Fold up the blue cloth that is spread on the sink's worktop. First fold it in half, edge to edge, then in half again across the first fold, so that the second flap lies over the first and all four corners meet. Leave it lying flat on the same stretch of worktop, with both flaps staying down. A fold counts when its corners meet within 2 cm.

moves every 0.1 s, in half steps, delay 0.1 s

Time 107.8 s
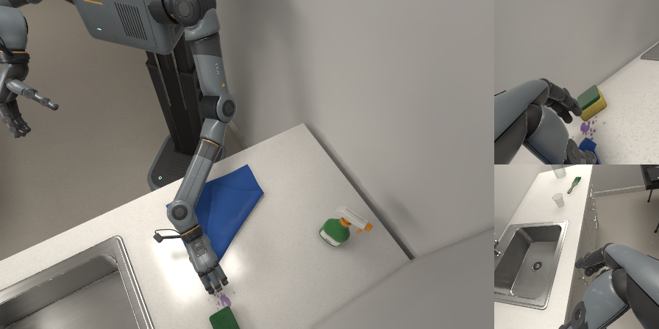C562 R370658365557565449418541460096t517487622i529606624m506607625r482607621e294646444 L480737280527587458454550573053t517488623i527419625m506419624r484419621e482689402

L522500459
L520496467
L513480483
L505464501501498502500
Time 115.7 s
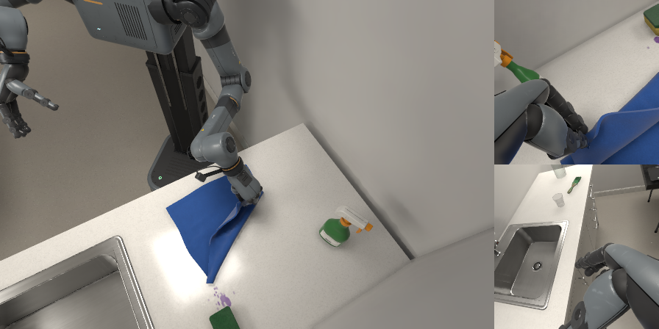C562 R370658364557565449418541460096t517487622i529606624m506607625r482607621e294646444 L506721336498600501420497560000t516464624i524450625m506449626r487453621e495697440

L581500452503492501500e522482450
L578518451501492502500e518482457
L570538457501494502500
L560552464501496502500
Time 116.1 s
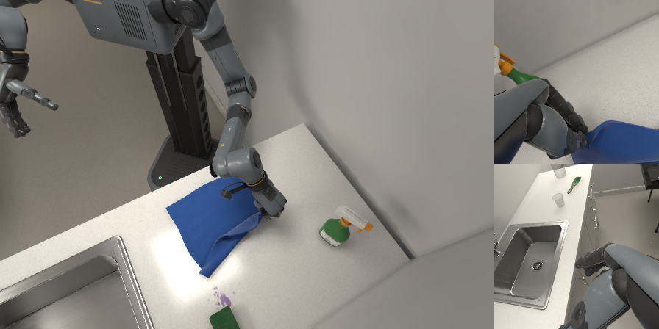C562 R370658365557565449418541460096t517487622i529606624m506607625r482607621e294646444 L523722326495600503417494555000t516464624i524450625m506449626r487453621e500693428

L548564471498496501500
L536568479498496501500
L522560487
L512544493499498498500
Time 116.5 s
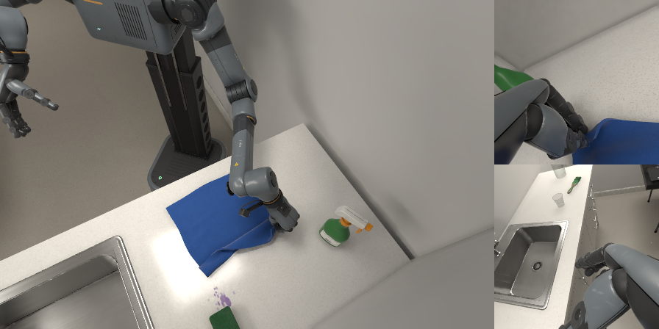C562 R370658365557565449418541460096t517487622i529606624m506607625r482607621e294646444 L532736320493600504415492553000t516464624i524450625m506449626r487453621e500691422

L503524498
L500508500
hold
hold
